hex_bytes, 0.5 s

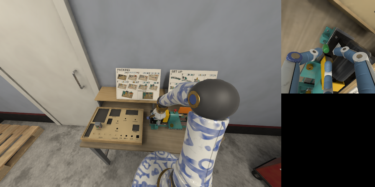R 133 648 413, 0 99 16, 6 -16 99, 29, tips 0 -23 147, 20 11 147, -20 11 146. Base. Head 4 42. Camera 811, 0 67 74, 100 0 0

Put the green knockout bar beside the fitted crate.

7EC7F1843800800800CA1800800800800800800800800800800800800800800
